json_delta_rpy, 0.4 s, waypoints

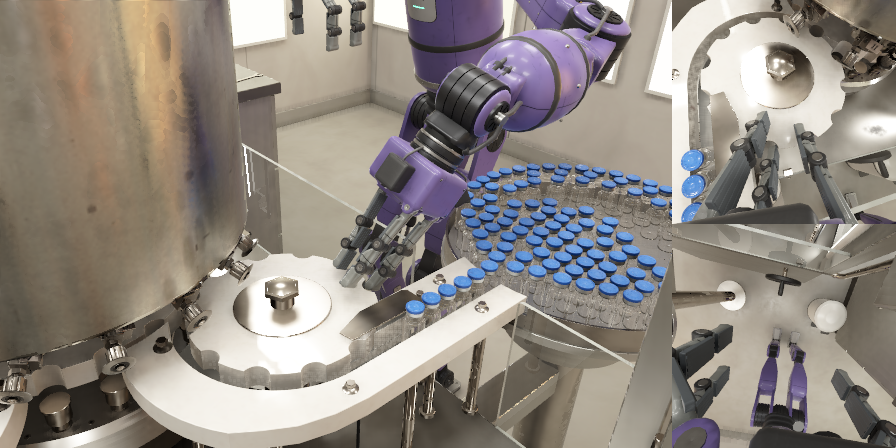R 405 80 1167, 0 0 -100, 0 -100 0, 128. L 679 509 1005, 53 -20 -82, -2 -97 23, 29. Camera 1108 997 1443, -54 -67 -50, -78 63 0

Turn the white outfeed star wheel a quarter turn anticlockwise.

{"right": {"position": {"x": 0.3, "y": -0.4, "z": -0.1}}, "left": {"position": {"x": 1.1, "y": -34.5, "z": -0.2}, "rotation": {"roll": -0.7, "pitch": 0.0, "yaw": 5.1}, "grip": 0.22}}
